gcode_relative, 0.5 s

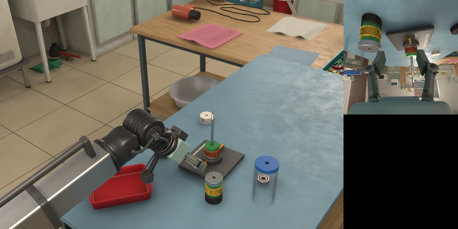R 892 -129 102, 64 -8 -77, 13 99 0, 63. Base. Camera 219 -646 788, 64 55 -54, 63 -77 -4

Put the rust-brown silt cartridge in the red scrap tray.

G91 G1 X63.1 Y12.4 Z-11.8 A-0.1 B0.1 C0.4 S62.6
